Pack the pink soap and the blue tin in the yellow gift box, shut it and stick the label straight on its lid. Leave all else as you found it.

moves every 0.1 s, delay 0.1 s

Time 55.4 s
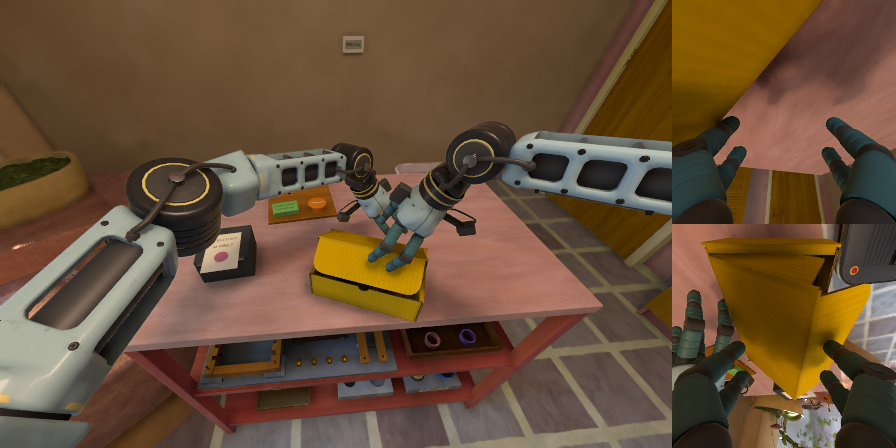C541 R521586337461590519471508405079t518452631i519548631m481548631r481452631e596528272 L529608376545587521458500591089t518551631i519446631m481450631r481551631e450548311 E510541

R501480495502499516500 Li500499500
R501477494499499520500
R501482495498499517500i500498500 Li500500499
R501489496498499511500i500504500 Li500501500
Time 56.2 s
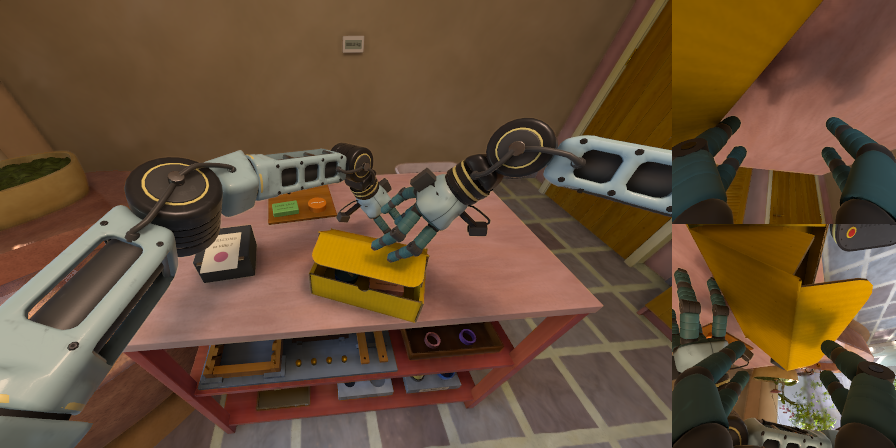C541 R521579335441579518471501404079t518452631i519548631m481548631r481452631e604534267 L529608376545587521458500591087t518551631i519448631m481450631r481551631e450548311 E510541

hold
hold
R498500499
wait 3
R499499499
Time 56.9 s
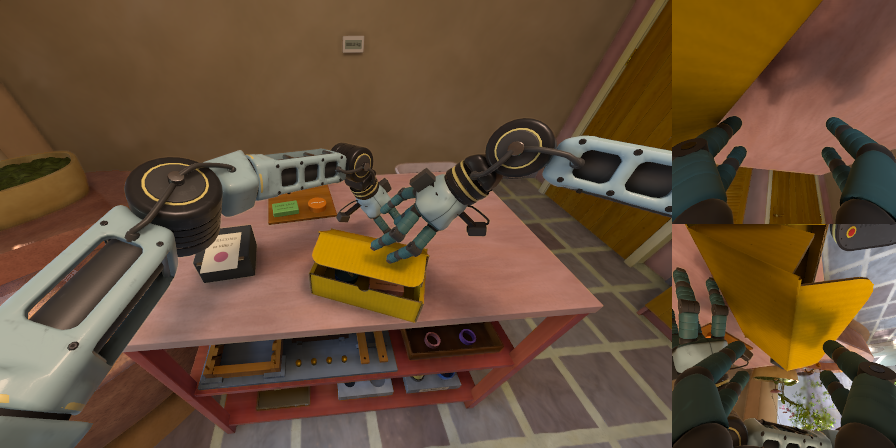C541 R521579335441579518471501404080t518452631i519548631m481548631r481452631e604534268 L529608376545587521458500591087t518551631i519449631m481450631r481551631e450548311 E510541

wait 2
R497501493500500499500
R495502487499500498500
R493504481499501497500
R492505477501501496500 L499499499
R492508477508501493500
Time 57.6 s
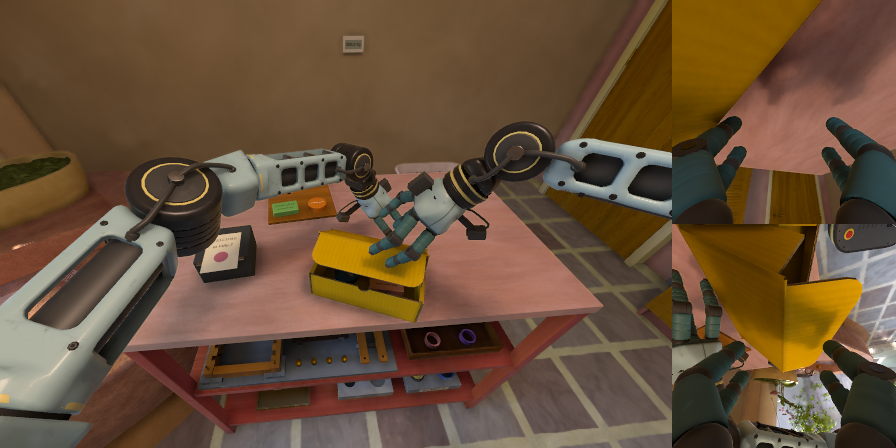C541 R519580331443580518471501404080t518452631i519548631m481548631r481452631e605533266 L529608376545587521458500591087t518551631i519449631m481450631r481551631e450548310 E510541

R493509479515501491500
R495509487
R497508496506500496500
R500508505501500497500
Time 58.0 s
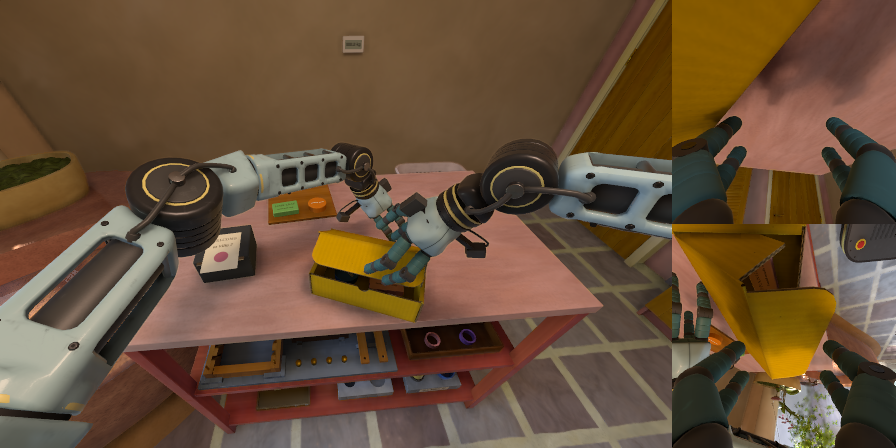C541 R518583326449581529470515406080t518452631i519548631m481548631r481452631e605529263 L529608376545587521458500591087t518551631i519449631m481450631r481551631e450548311 E510541

R502508510500500497500
R501511509504501493500
R500513506509501489500e487485505
R499515505513502487500i500497500
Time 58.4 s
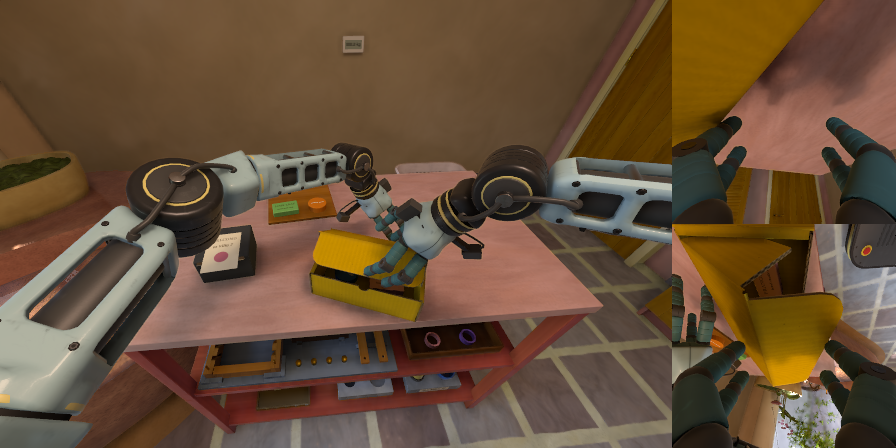C541 R518585328452583529471517406082t518452631i519551631m481548631r481452631e604529265 L529608376545587521458500591086t518551631i519449631m481450631r481551631e450548311 E510541

R500516506513502486500i500496500
R500517509510503487500i500495501
R501517511507503488500
R502516512503503490500i500495501
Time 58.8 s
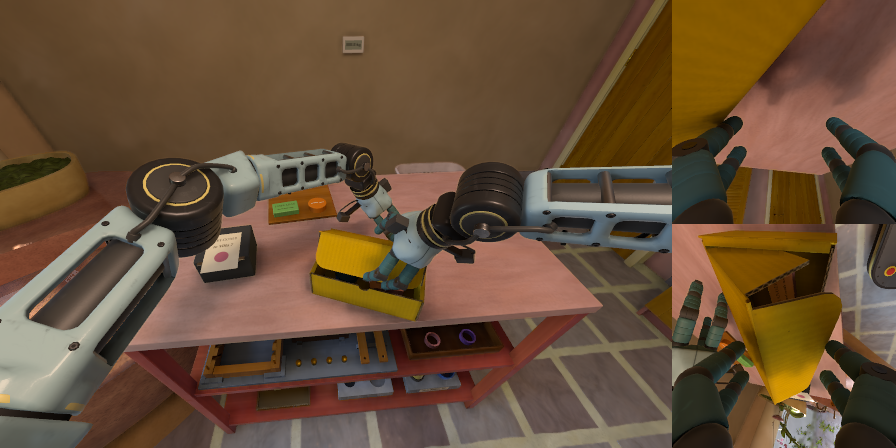C541 R519591332467585542472534410081t518452631i519550631m481548631r481452631e597522268 L529608376545587521458500591086t518551631i519449631m481450631r481551631e450548311 E510541

R502515513500503492500
R503514513497503493500
R503511513495503495500i500496500 Li500499501
hold
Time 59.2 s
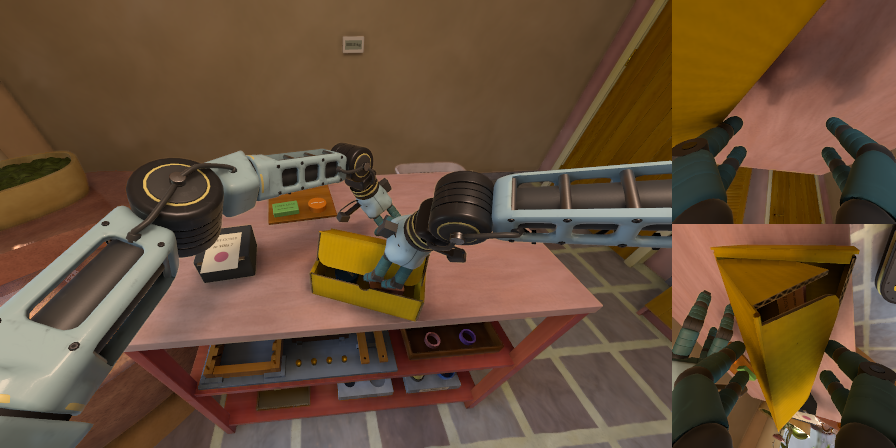C541 R520596336476587542473536411080t518452631i519549631m481548631r481452631e592523272 L529608376545587521458500591086t518551631i519450631m481450631r481551631e450548311 E510541

hold
R500501501 Li500499500
hold
Ri500495501
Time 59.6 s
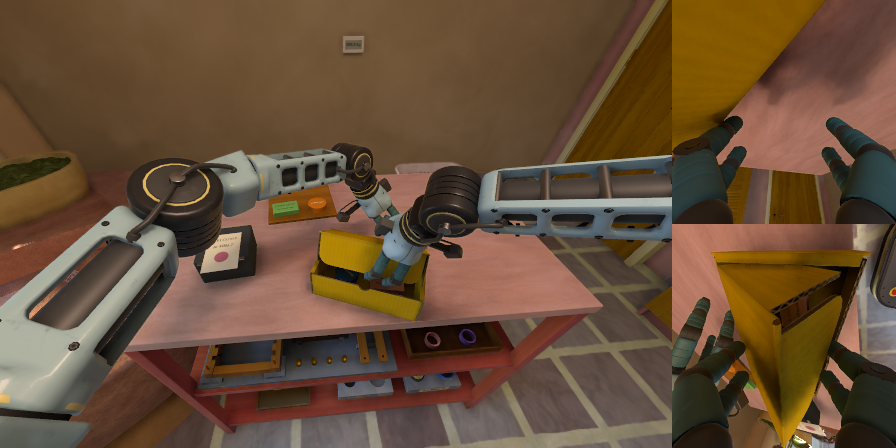C541 R520597337478589540472533410080t518452631i519549631m481548631r481452631e591523273 L529608376545587521458500591086t518551631i519449632m481450631r481551631e450548311 E510541

hold
R500500501497500501500
R501500503492499502500 Li500498499
R502501504486499503500
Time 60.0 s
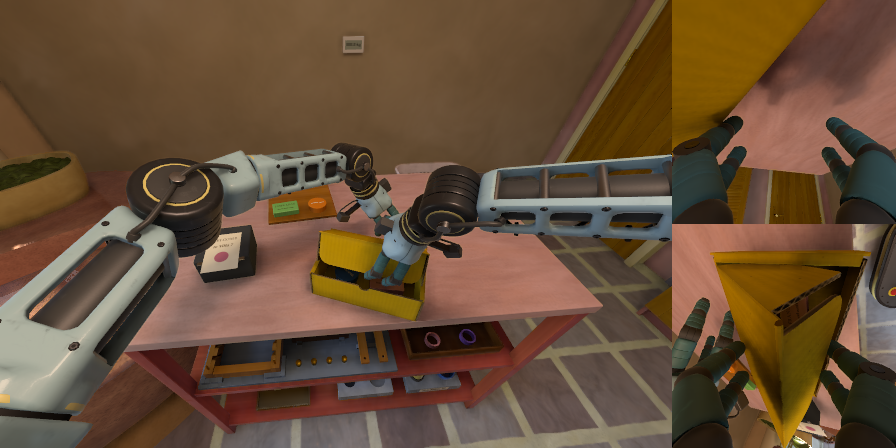C541 R521598338478590537472530409080t518452631i519549631m481548631r481452631e591524274 L529608376545587521458500591085t518551631i519450632m481450631r481551631e450548311 E510541

R502502506481499505500
R502504505479499506500i500494500
R501508504479499506500
R501512501
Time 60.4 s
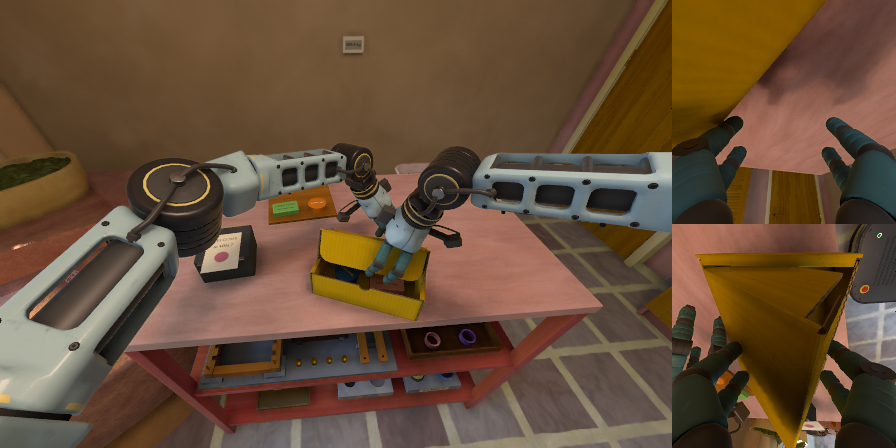C541 R521598339474594521471513405084t518449631i519550631m481549631r481452631e591529277 L529608376545587521458500591085t518551631i519450631m481450631r481551631e450548311 E510541

R500516498495499501500t501504501 Li500497499
R499518496t501506502i500491501m500499500
R499519496493499502500t502508502
R500517497485500505500t502509502i500490500 Li500495499
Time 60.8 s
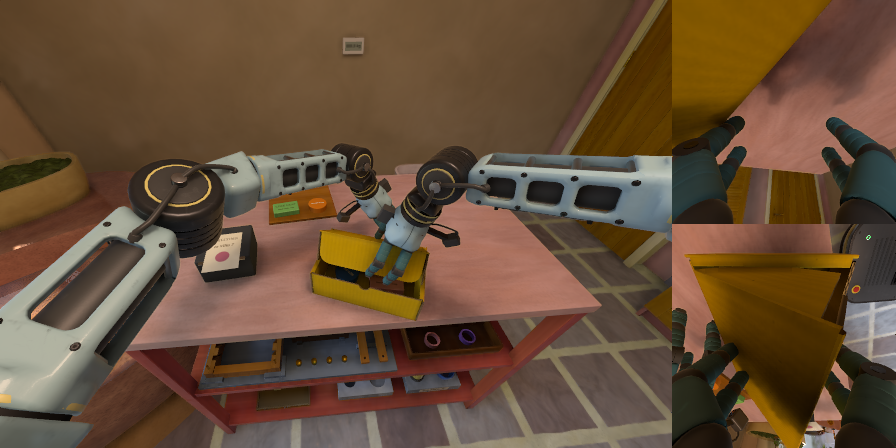C541 R521599340474595518472510405088t517446629i519551631m481549631r481452631e590531279 L529608377545586521458500591083t518551631i519452631m481450631r481551631e451548312 E510541

R500513498479500509500t502510502 Li500494499
R500506498477500511500t502507502i500490500 Li500494499
R500506497476500513500 Li500494499
R501508499477500514500m500498500
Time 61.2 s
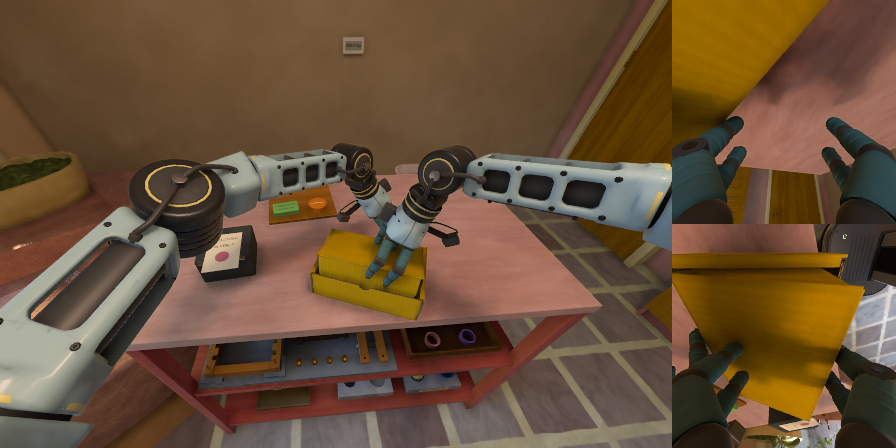C541 R521600339466594501472490405085t518448630i519549631m481550631r481452631e589536282 L529608377545587521458500591085t518551631i519451631m481450631r481551631e451548312 E510541

R502510501481501515500t502510502i500490500m500497500
R503509502490502514500t503511502i500489500m500498500 Li500493499
R503508503500502511500t503511502i500488500
R502500501511502507500i500502500m500501500e518500489
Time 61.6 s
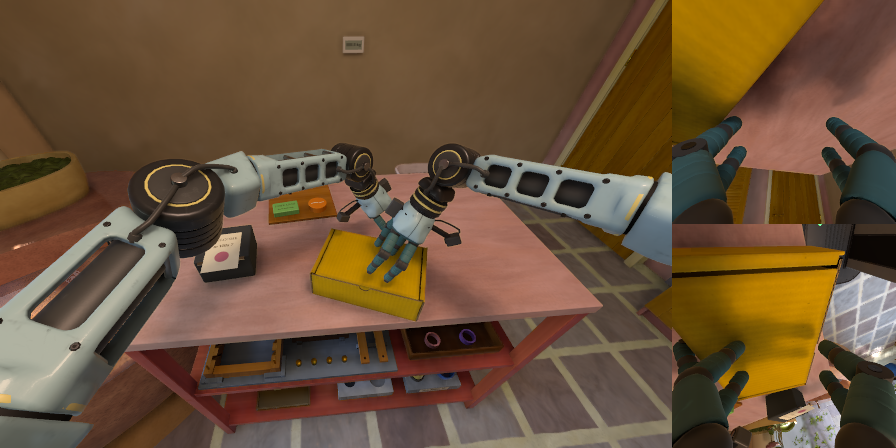C541 R522601339455589492473478406069t520455632i519541631m481548631r481452631e590541281 L529609376545587520458501591088t518551631i519447630m481450631r481551631e450548310 E510541

R502500499517501504500i500507500
R502500500520501503500t500502501
R502502501521501503500t499496500i500505500 Li500498500
R502504501521500502500t498493499 L498497500i500499500
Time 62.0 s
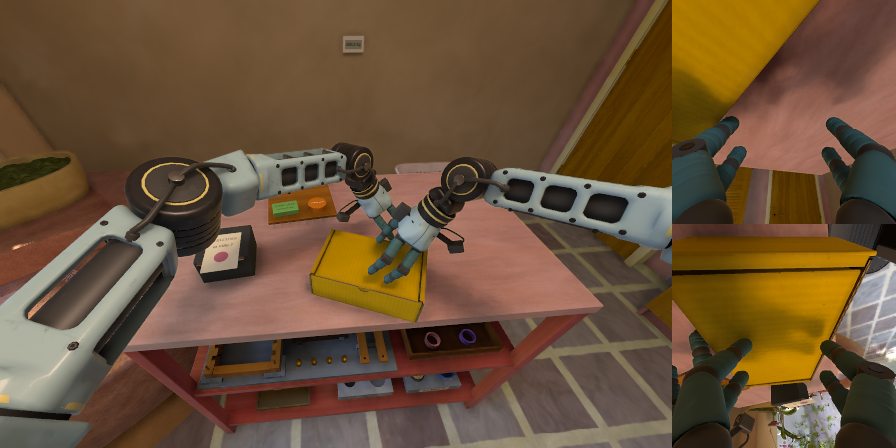C541 R522602340451587511472496404072t520459633i519547631m481548631r481452631e597540276 L529608376545587521458500591089t518551631i519446630m481450631r481551631e450548311 E510541

R501506500520500502500 L495491503i500500501
R500505498516499501500 L487481505503501501500i500502500
R499503498 L475471505507504503500i500503500
R499499498 L461468502514507507500i500503500
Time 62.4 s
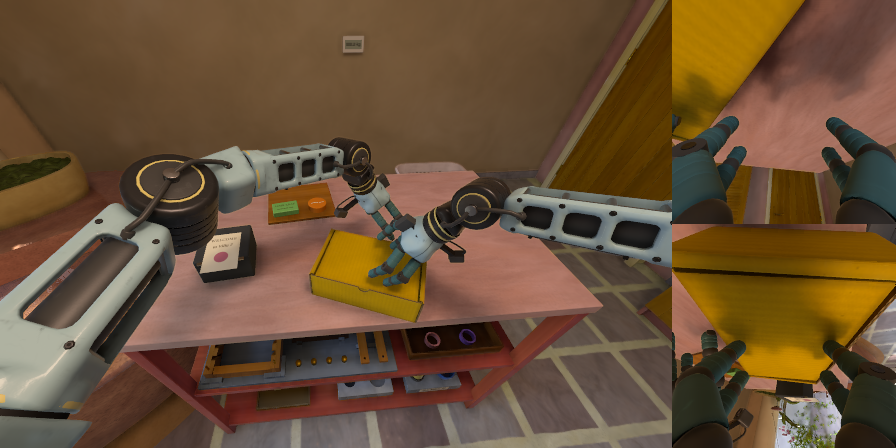C541 R523603341450582527472514405079t519453632i519548631m481548631r481452631e601539272 L525603377545587523459497591088t518551631i519447631m481450631r481551631e447545311 E510541

R499495499 L448471495522511510500i500502500
R501486500500501501500 L439477487528514512500
R503474501498502502500 L434481479531516512500
R511466502493505507500 L433485471530515512500e428471471
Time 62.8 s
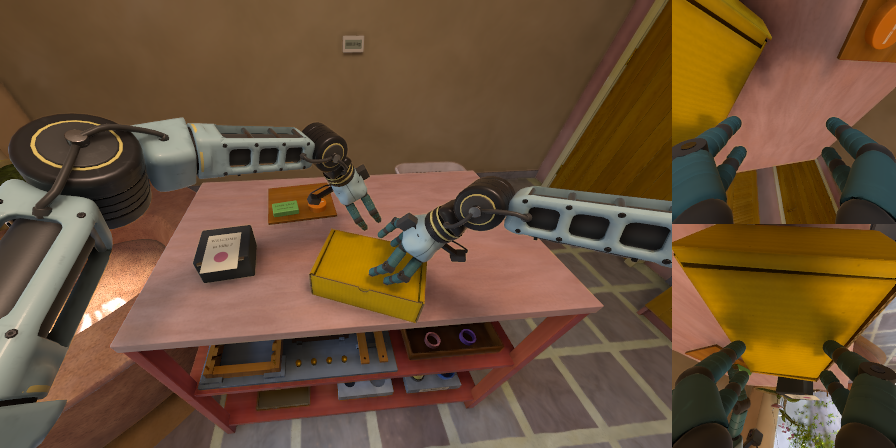C541 R523601341450582527472514405079t519452632i519548631m481548631r481452631e602539271 L510596376539584538471472591087t518551631i519448631m481450631r481551631e433535308 E510541

R521465505486510513500 L436490465528511513500e430489471
R529469509482514518500 L441492460525503517500e438503474
R532475510481516520500 L446492456524492520500
R527483508485514517500 L449489454524484522500e473501484
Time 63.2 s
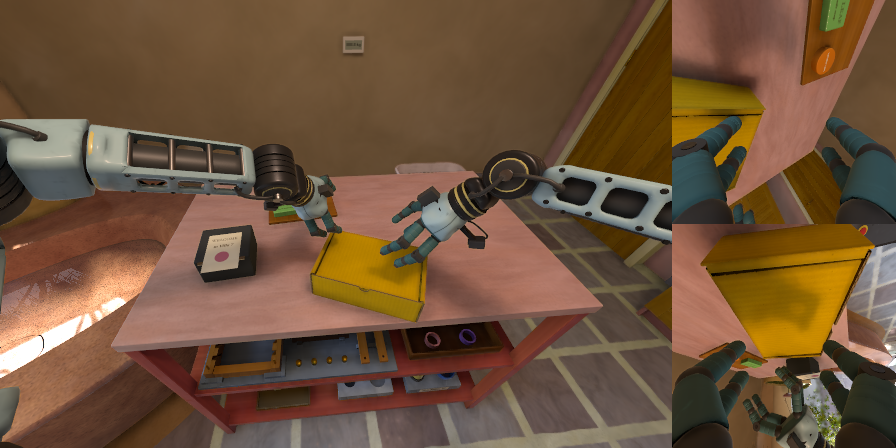C541 R530590343441578522461496408079t519452632i519548631m481548631r481452631e605540269 L490592366531575559487442580087t518551631i519448631m481450631r481551631e411528299 E510541

R517490504491509511500 L450487453526479523500e486499491
R508495501496504506500 L451486454526478521500
L453486457526478519500
L462489466521482514500
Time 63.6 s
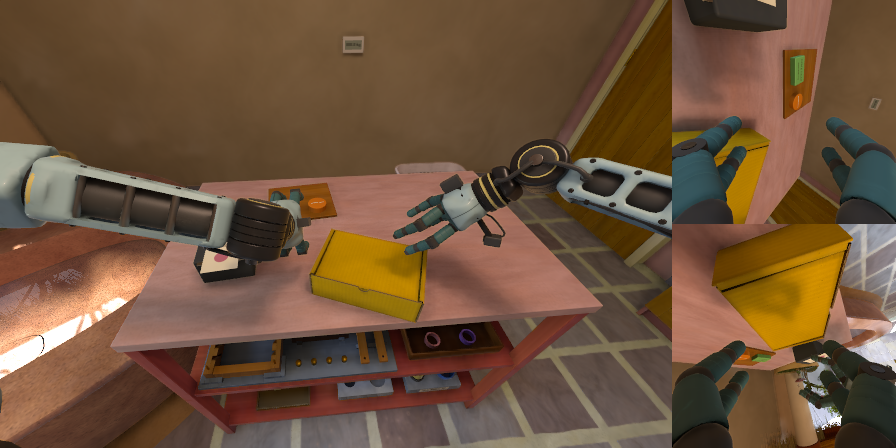C541 R535587345434572520453481414079t519452632i519548631m481548631r481452631e608542267 L473589352500559581489420559087t518551631i519448631m481450631r481551631e402529294 E510541

L477492479514488509500
L489496490
hold
hold
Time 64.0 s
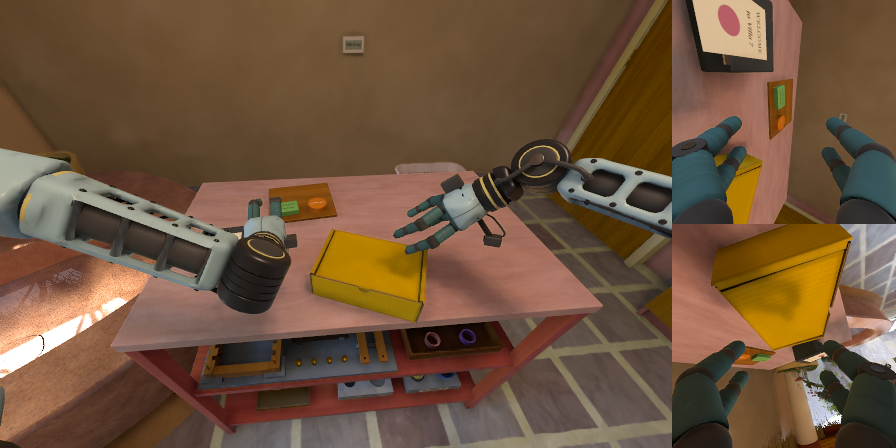C541 R535587345433572520453480414079t519452632i519548631m481548631r481452631e608543267 L465586345484546588491411545087t518551631i519448631m481450631r481551631e405528295 E510541

hold
B499501500
B494507500
B485518501
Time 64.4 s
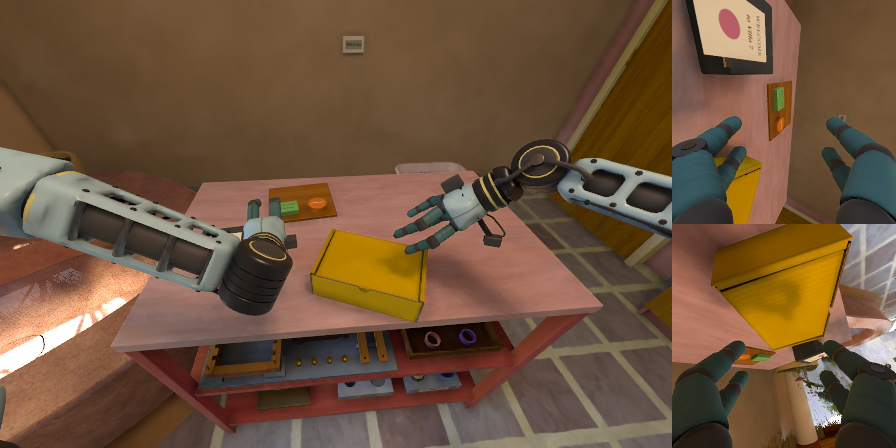C541 R535587345433572520453480414079t519452632i519548631m481548631r481452631e608543267 L464586345483545588491411544087t518551631i519448631m481450631r481551631e405528296 E510541

B476530501
B470538501
B467540501
B469537501
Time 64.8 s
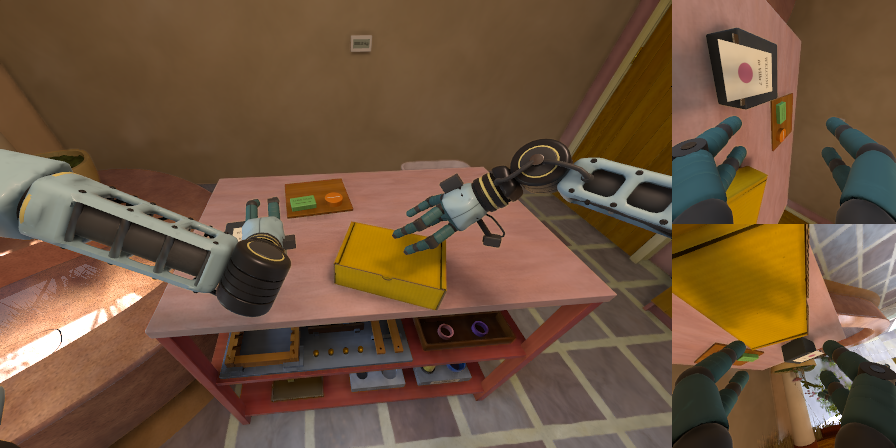C541 R535586345434572520453481414079t519452632i519548631m481548631r481452631e609543267 L464586345483545588491411544087t518551631i519448631m481450631r481551631e405528295 E510541

B475530501
B485519501
hold
hold
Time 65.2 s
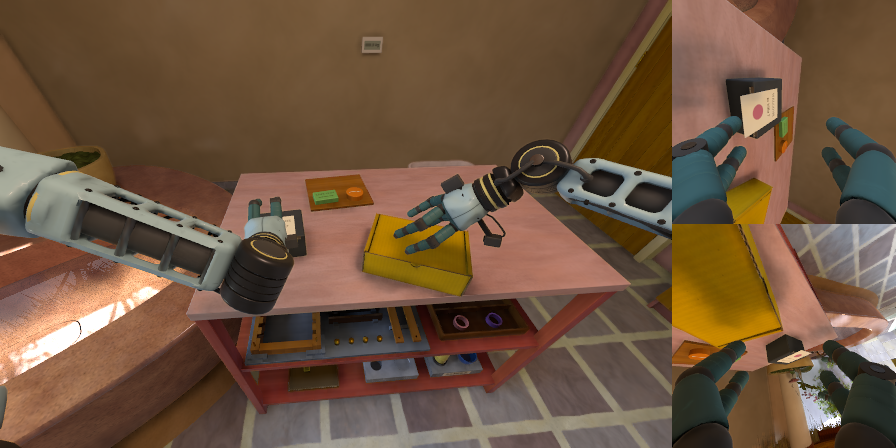C541 R536586346434572520453481414079t519452632i519548631m481548631r481452631e610543268 L465586346483545588491411544087t518551631i519448631m481450631r481551631e408528297 E510541

hold
hold
hold
hold
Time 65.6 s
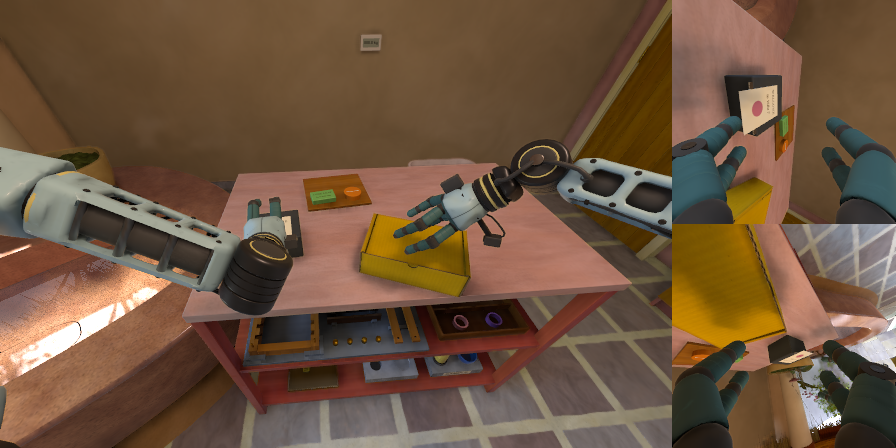C541 R535587345433572520453480414079t519452632i519548631m481548631r481452631e607543267 L464586345483545588491411544087t518551631i519448631m481450631r481551631e405528295 E510541

hold
hold
hold
hold
